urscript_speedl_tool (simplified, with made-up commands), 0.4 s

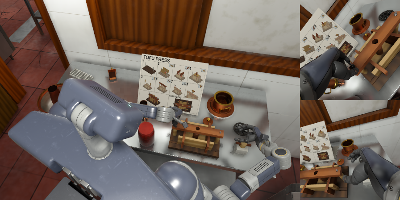R 436 978 538, -67 64 38, 49 0 87, 53, tips 14 12 124, 24 81 126, 6 81 125, -10 40 66, -22 39 59. L 125 1024 638, 0 100 1, -56 0 -83, 9, tips 28 -31 124, 14 -66 127, 6 -44 74, -10 -40 66, -22 -39 60. Base. Camera 1179, -1 79 61, 100 2 0

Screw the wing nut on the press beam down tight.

right: speedl(in_tool([-0.001, 0.000, -0.001, 0.00, 0.00, 0.00]), a=5)
right: rq_move(112)
right: set_thumb([0.000, 0.000, 0.000])
right: set_index([0.000, 0.000, 0.000])
right: set_middle([0.000, 0.000, 0.000])
right: set_ring([0.000, 0.000, 0.000])
right: set_little([0.000, 0.000, 0.000])
left: speedl(in_tool([0.000, -0.001, 0.001, 0.00, 0.00, 0.80]), a=5)
left: rq_move(255)
left: set_thumb([-0.010, -0.002, -0.001])
left: set_index([0.001, 0.009, -0.004])
left: set_middle([0.000, 0.000, 0.000])
left: set_ring([0.000, 0.000, 0.000])
left: set_little([0.000, 0.000, 0.000])
set_base([0.000, 0.000, -0.002])
